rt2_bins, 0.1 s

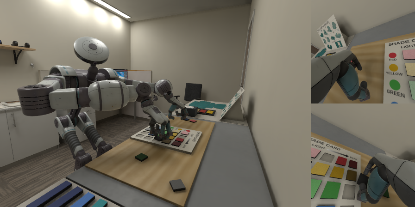R 861 -117 51, 1 -1 -100, 98 -22 1, 19, tips 24 30 134, 26 84 136, 9 55 79. L 790 234 51, -4 -3 -100, -73 -68 5, 26, tips 24 -26 133, 25 -91 135, 9 -54 93. Base. Camera 1230 -721 368, -54 82 -19, 83 55 3

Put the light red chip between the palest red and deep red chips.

0 114 130 128 128 127 136 246 128 128 128 128 128 128 128 128 128 135 144 128 129 126 143 198 128 128 128 128 128 128 128 128 128 128 128 128
